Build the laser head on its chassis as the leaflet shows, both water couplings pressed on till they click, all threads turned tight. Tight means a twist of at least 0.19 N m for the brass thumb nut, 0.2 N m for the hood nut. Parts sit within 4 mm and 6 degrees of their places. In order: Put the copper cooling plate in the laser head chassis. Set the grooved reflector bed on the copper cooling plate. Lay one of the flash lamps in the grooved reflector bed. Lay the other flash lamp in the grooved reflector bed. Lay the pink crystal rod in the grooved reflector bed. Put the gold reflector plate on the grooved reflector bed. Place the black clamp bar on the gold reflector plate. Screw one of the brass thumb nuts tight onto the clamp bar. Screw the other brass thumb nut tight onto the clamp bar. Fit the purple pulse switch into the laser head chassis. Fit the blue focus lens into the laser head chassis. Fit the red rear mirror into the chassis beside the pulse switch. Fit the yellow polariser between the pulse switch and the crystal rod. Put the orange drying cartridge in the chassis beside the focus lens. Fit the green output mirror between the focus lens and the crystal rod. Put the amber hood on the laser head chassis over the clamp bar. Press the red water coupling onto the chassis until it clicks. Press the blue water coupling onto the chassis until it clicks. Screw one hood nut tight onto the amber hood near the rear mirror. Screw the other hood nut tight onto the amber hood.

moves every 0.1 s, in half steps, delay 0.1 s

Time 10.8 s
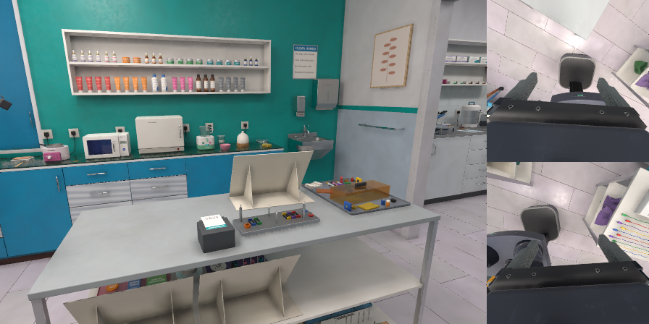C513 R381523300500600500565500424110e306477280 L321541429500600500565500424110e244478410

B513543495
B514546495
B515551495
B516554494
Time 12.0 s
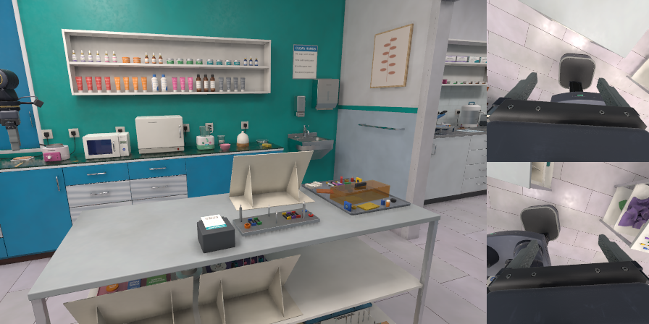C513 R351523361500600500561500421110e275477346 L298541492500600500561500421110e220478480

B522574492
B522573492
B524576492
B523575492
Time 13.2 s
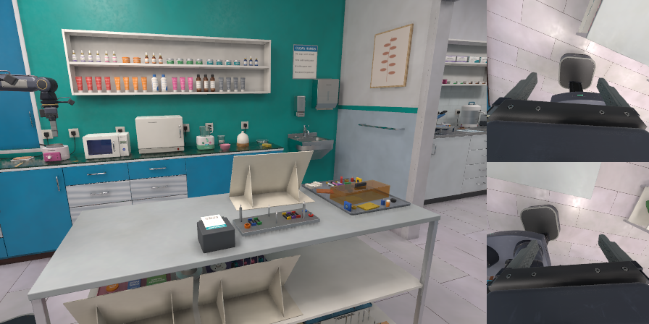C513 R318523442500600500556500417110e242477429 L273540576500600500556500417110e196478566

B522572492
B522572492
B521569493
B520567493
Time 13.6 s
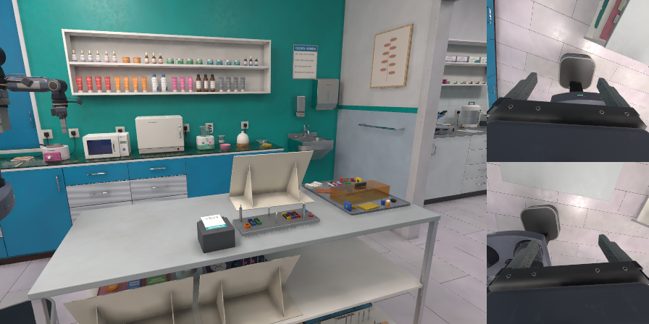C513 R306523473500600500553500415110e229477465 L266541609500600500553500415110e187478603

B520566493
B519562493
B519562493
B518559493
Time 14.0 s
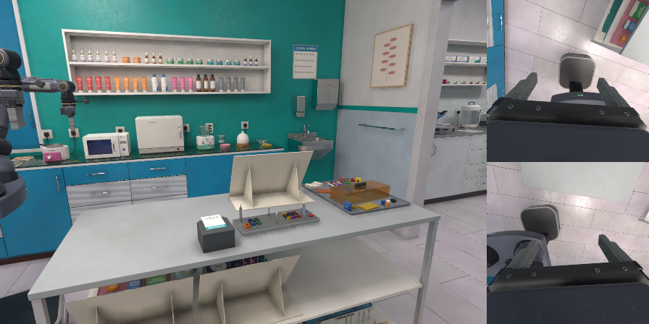C513 R298523497500600500552500414110e220477491 L260540634500600500552500414110e182478630

B517555494
B516553494
B515550495
B514546495
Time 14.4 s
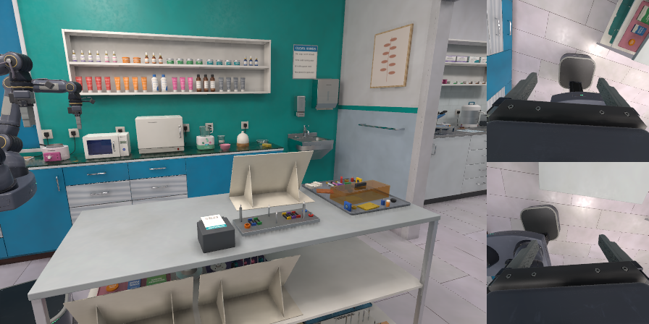C513 R292523519500600500550500413110e214477513 L256541656500600500550500413110e177478652

B513543496
B512541496
B511537496
B510532496
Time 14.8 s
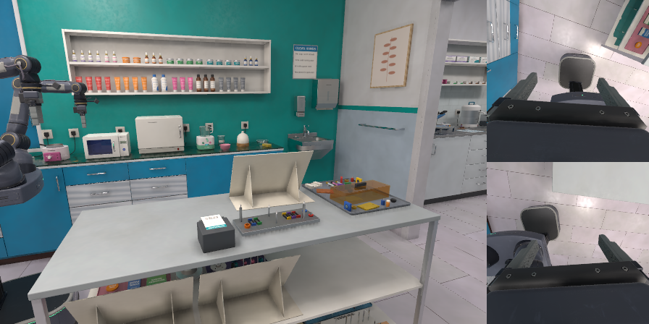C513 R287523534500600500549500413110e210477526 L253541671500600500549500413110e175478666

B509528497
B507524497
B506521498
B505516499
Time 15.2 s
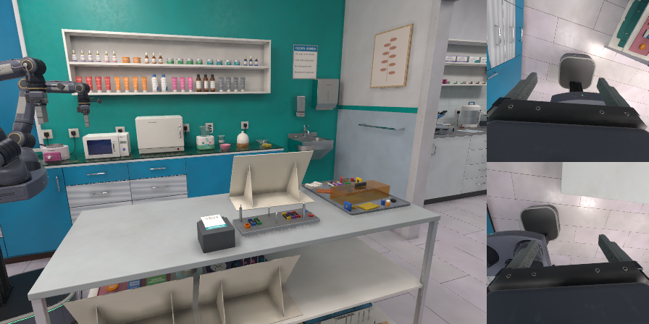C513 R284523546500600500548500412110e206477540 L251541684500600500548500412110e173478680

B504513499
B502508499
B501504499
hold
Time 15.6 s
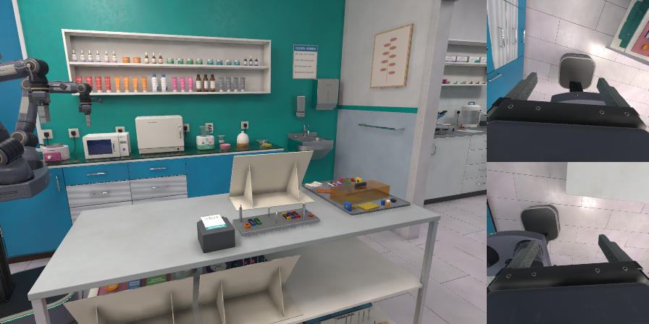C513 R282523551500600500548500412110e205477544 L250541688500600500548500412110e172478684

hold
hold
hold
E498499
E488498
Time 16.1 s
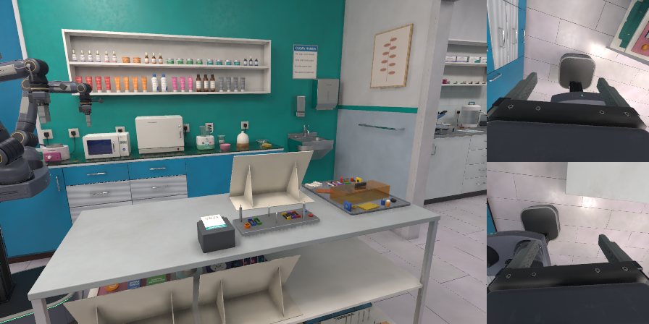C513 R282523550500600500548500412110e205477544 L250541688500600500548500412110e172478684

E469496
E445493
E420490
E395486
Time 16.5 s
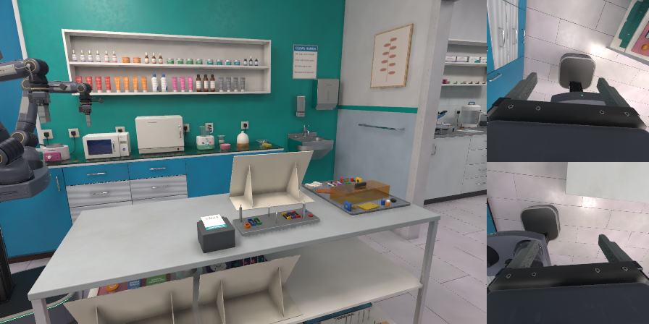C513 R282523550500600500548500412110e205477544 L250541688500600500548500412110e172478684

E373483
E355481
E339479
E325478
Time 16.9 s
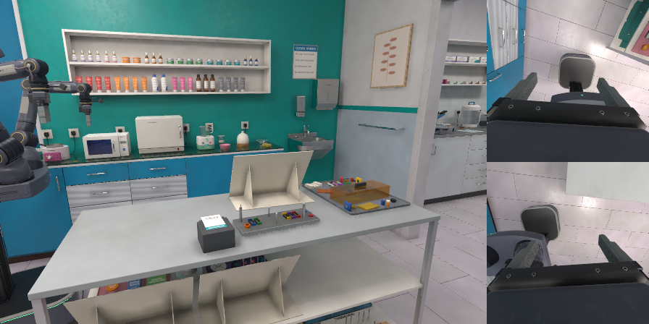C513 R282523550500600500548500412110e205477544 L250541688500600500548500412110e172478684

E317476
E311476
E311475
E314476
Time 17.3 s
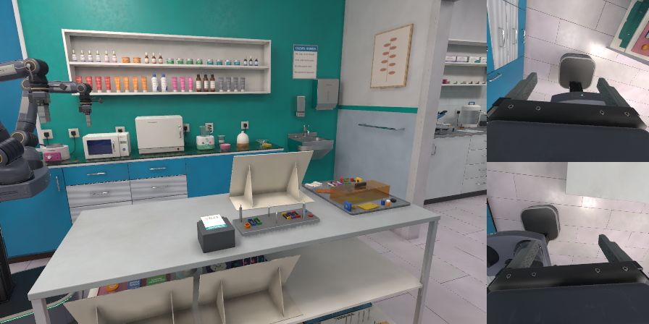C513 R282523550500600500548500412110e205477544 L250541688500600500548500412110e172478684

E323477
E336479
E351481
E370483
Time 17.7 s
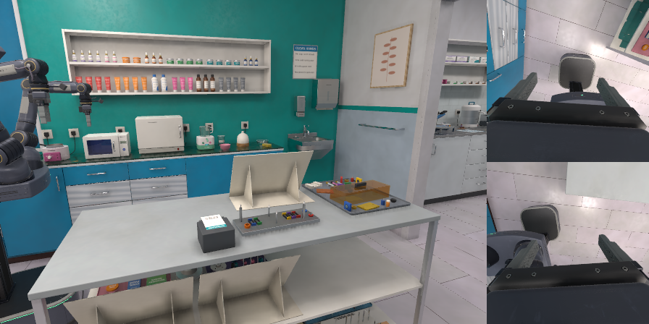C513 R282523550500600500548500412110e205477544 L250541688500600500548500412110e172478684

E391486
E416489
E441492
hold
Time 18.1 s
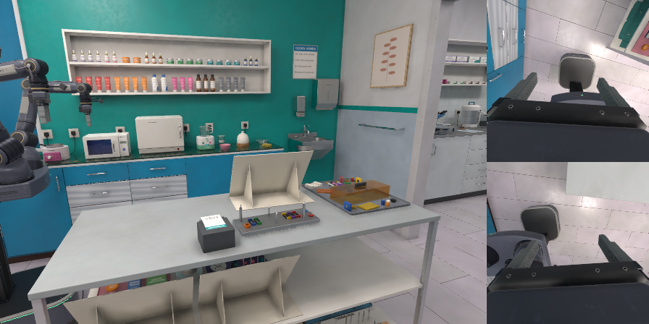C513 R282523550500600500548500412110e205477544 L250541688500600500548500412110e172478684

hold
hold
hold
hold
hold
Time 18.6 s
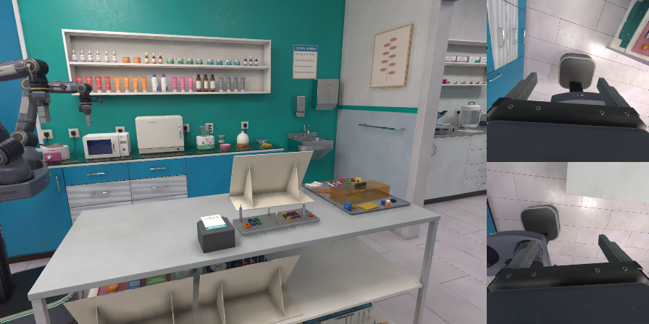C513 R282523550500600500548500412110e205477544 L250541688500600500548500412110e172478684

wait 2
B503500500
B508499499
B513499499
B518498499
B523498498
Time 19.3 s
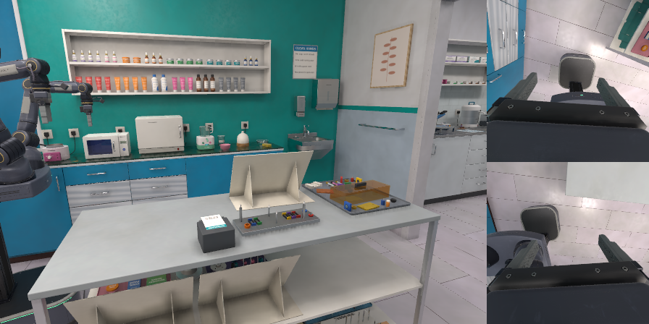C513 R285523551500600500548500412110e210477546 L253540689500600500548500412110e177478686

B528497497
B532497497
B536497498
B541497497
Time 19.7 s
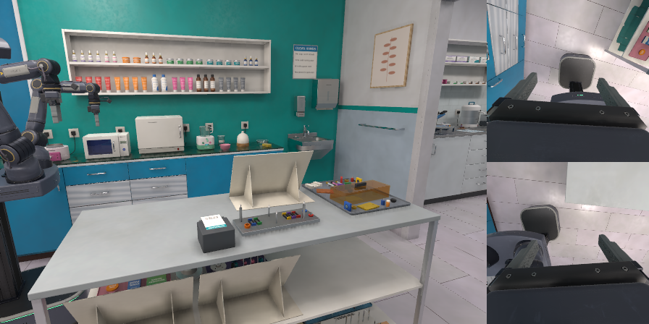C513 R296523555500600500547500412110e221477551 L265540693500600500547500412110e189478691

B546496496
B548495496
B552495496
B556494495
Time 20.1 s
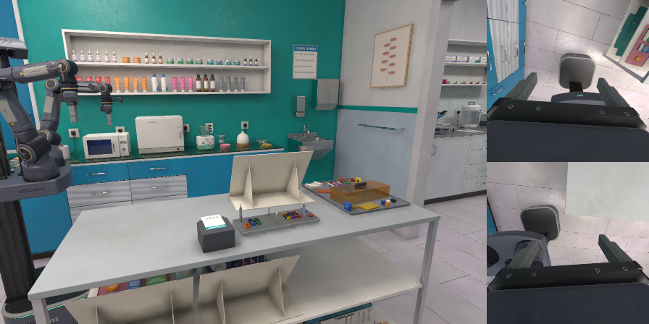C513 R313523562500600500546500411110e239477558 L284541700500600500546500411110e208478699

B561494495
B564494495
B568494495
B569493494
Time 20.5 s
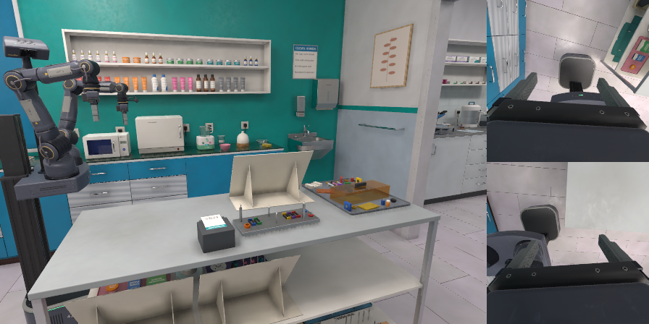C513 R336523570500600500545500411110e262477567 L308540709500600500545500411110e234478709

B571493494
B573493494
B574493494
B577492494
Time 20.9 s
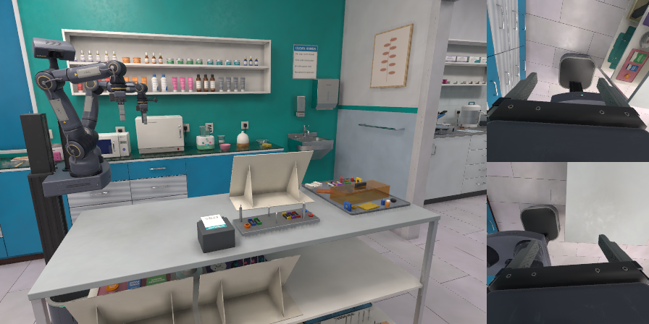C513 R363523578500600500543500410110e289477578 L337540718500600500543500410110e263478719

B577492494
B579492493
B579493493
B578493494
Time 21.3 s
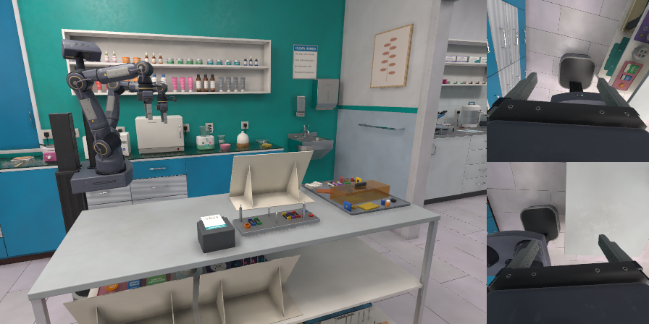C513 R392523588500600500542500409110e318477588 L370541727500600500542500409110e295478730

B580492494
B578492494
B579492493
B576493493
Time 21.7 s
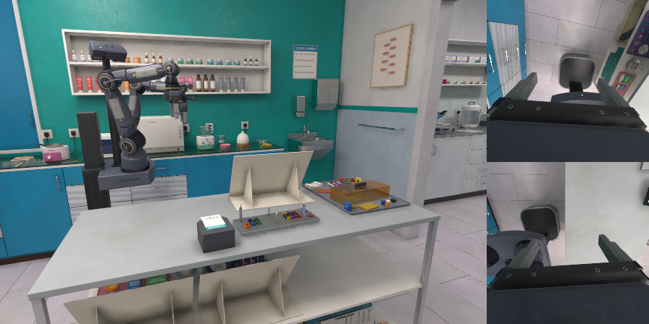C513 R418523595500600500540500408110e341477596 L398540736500600500540500409110e320478738

B574493494
B574493494
B570493494
B568493495
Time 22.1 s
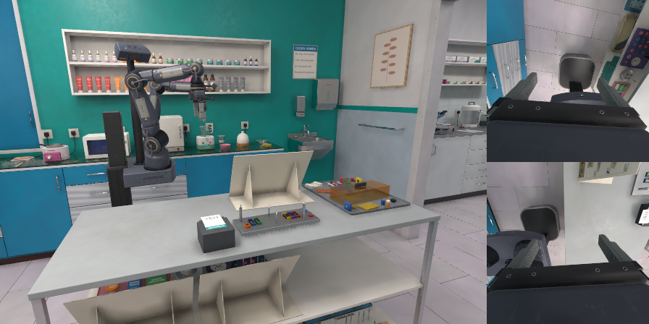C513 R451524604500600500538500408110e376477607 L433541745500600500538500408110e358478750

B567493495
B563494495
B561495495
B556495495
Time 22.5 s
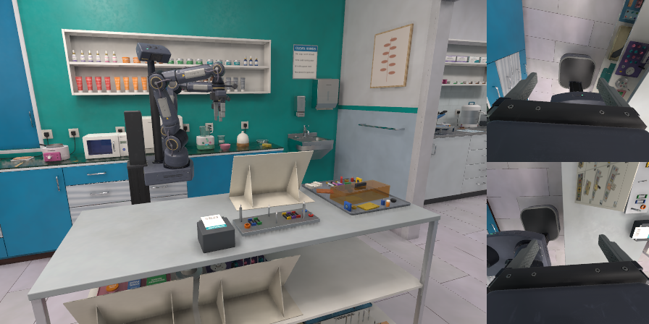C513 R473523610500600500537500407110e396477613 L457540751500600500537500407110e379478756

B554495495
B549495496
B545496497
B542496497
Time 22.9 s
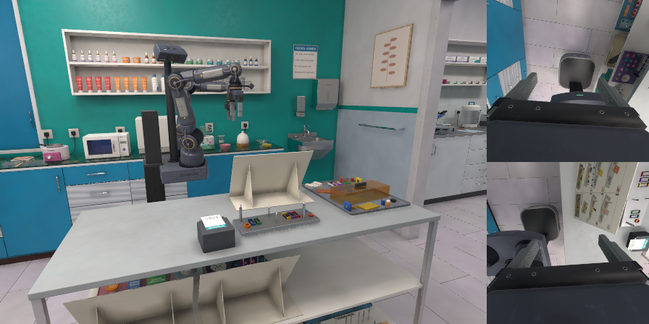C513 R495523615500600500536500407110e420477620 L482541756500600500536500407110e406478764

B537496497
B532497497
B528497498
B523498498
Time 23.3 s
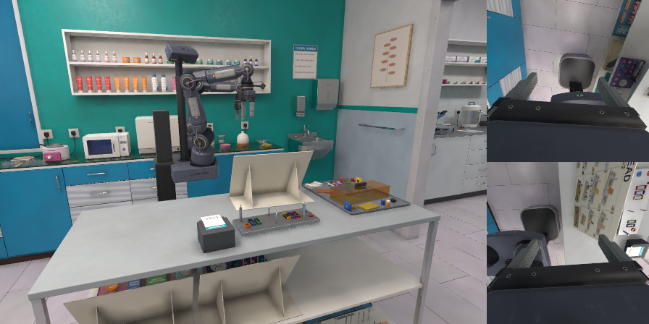C513 R509524618500600500535500406110e433477624 L497541760500600500535500406110e420478767

B517498499
B513499499
B508499499
hold
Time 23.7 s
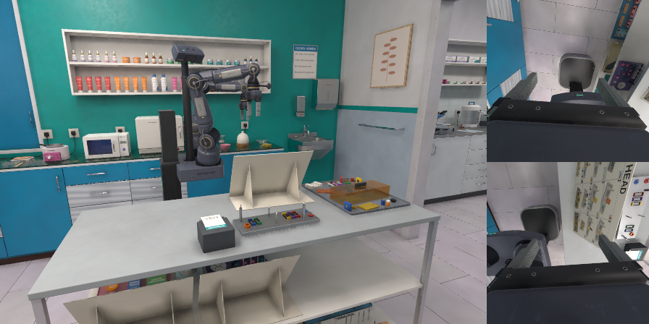C513 R516523620500600500535500406110e439477625 L504540761500600500535500406110e426478769

hold
hold
hold
hold
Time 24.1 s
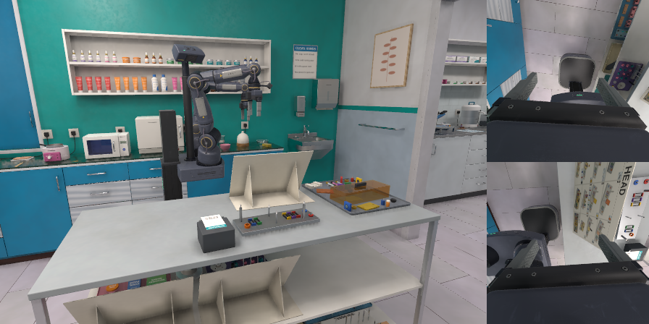C513 R516523620500600500535500406110e439477625 L504540761500600500535500406110e426478769

B501500500
B506499499
B515498498
B526497497
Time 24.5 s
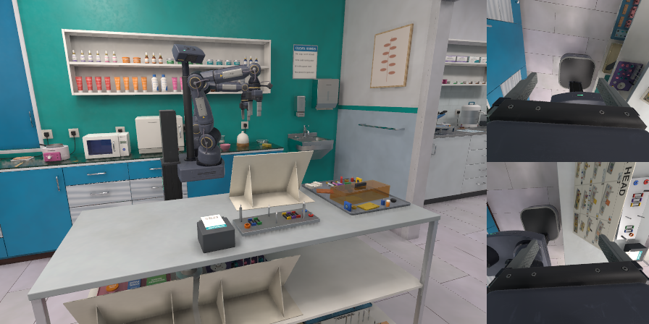C513 R517523620500600500534500406110e441477625 L505540761500600500535500406110e429478769

B536495496
B545494494
B552493493
B560492492
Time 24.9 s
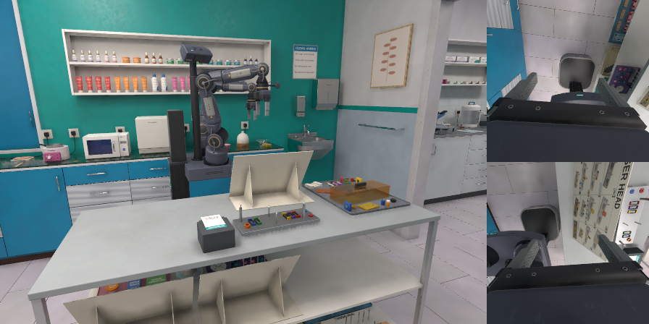C513 R531523622500600500533500406110e457477629 L522540763500600500533500406110e447478773

B566491492
B568490492
B571490491
B570490491
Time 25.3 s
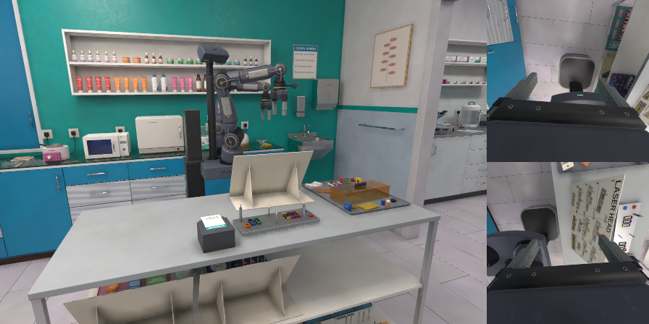C513 R557523625500600500531500405110e484477634 L551541767500600500531500405110e477478778

B570491491
B566491492
B562491492
B556492493
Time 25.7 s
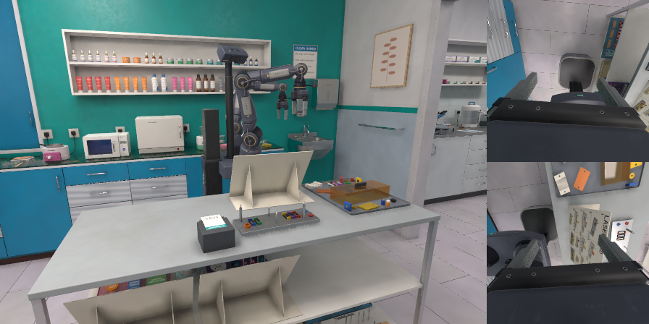C513 R581524628500600500529500404110e504477637 L577541769500600500529500404110e500478782

B549493494
B539495495
B530496496
B521497497
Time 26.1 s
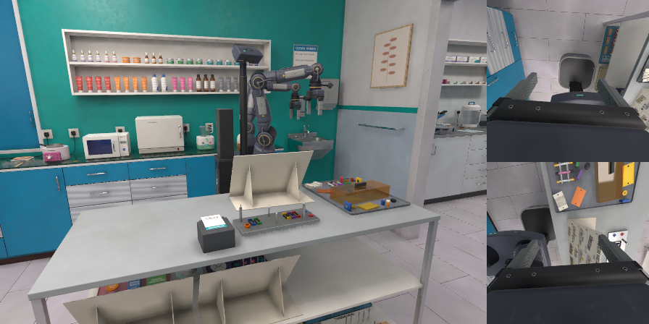C513 R601524629500600500527500404110e525477641 L601541771500600500527500404110e525478785

B510499499
hold
hold
hold
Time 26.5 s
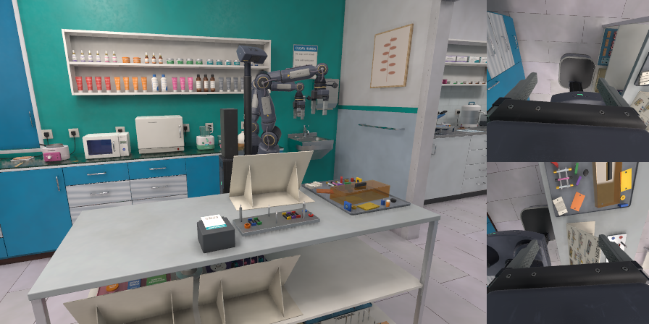C513 R604523630500600500527500404110e528477641 L604540771500600500527500404110e527478785

hold
hold
hold
hold
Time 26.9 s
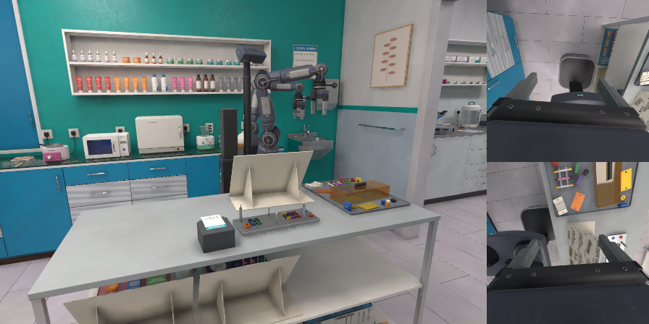C513 R605523630500600500527500404110e528477641 L605541771500600500527500404110e528478785

R500526497500504500460
R505556494500508500500
R508584489500512500500
R510598487500512500500
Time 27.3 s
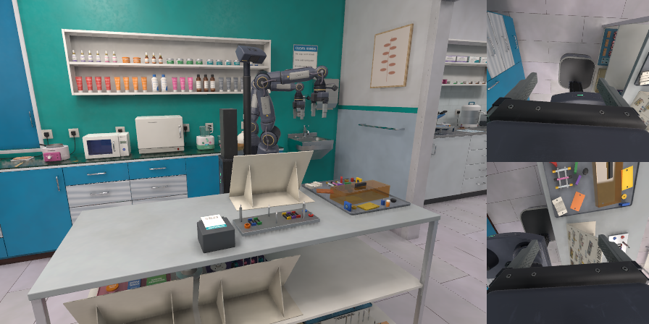C513 R606531629499600500523500403094e529476641 L605541771500600500527500404110e528478785

R509606484500514500500
R511606486500514497500
R511608486500516497500
R510606487498514499500
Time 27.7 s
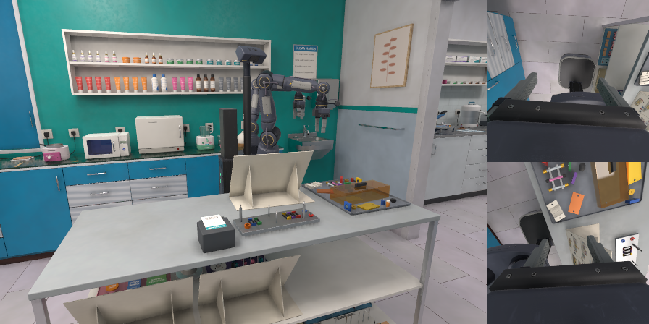C513 R608553626500600500513500401070e534476640 L605541771500600500527500404110e528478785

R511608486500514500500
R511606486500514500500
R511606486500516497500
R510608487500516497500
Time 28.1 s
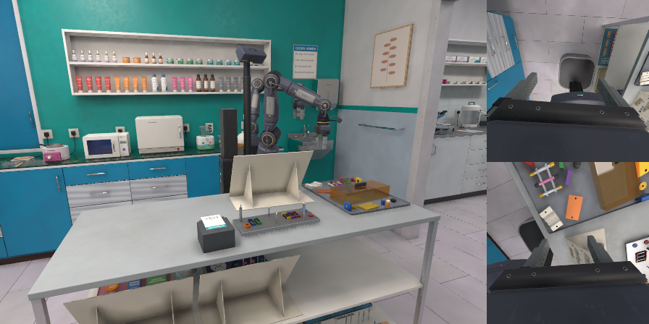C513 R611576623499600500503500400070e547477635 L605541771500600500527500404110e528478785

R510606487498514499500
R511606486500514500500
R511606486500514500500
R511604486500514497500
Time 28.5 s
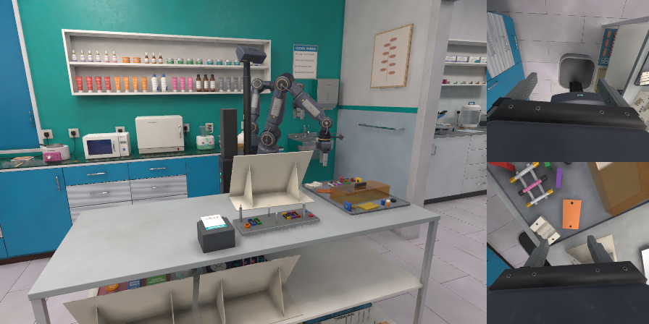C513 R613598620499600500492500400070e564483629 L605541771500600500527500404110e528478785

R508598489500514497500
R507588490498512499500
R505568494498508499500e554540475
R501548498498506499500
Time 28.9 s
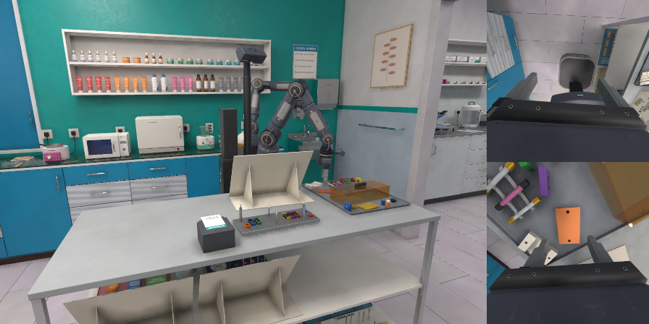C513 R616618618500600500483500401070e579492623 L605540771500600500527500404110e528478785

R497524500
hold
hold
hold
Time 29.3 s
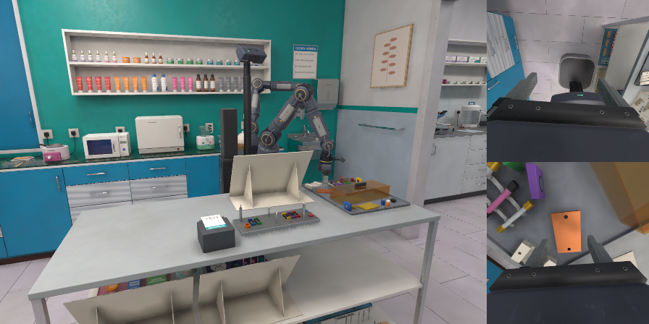C513 R616623617500600499481499402070e581494622 L605541771500600500527500404110e528478785

hold
hold
R497496500
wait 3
R500510500503500500496
R503522500
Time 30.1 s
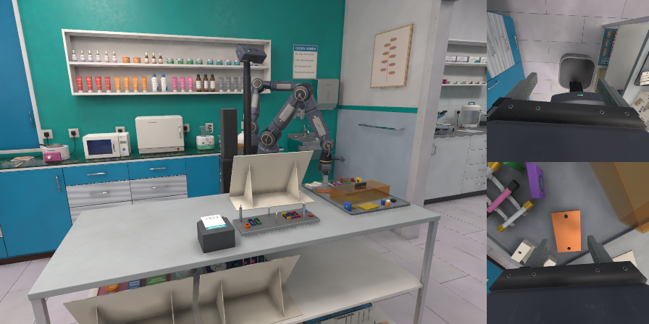C513 R616623617500600500481500402070e581494621 L605541771500600500527500404110e528478785

R503532500
R499534502
R497532500
R499522502
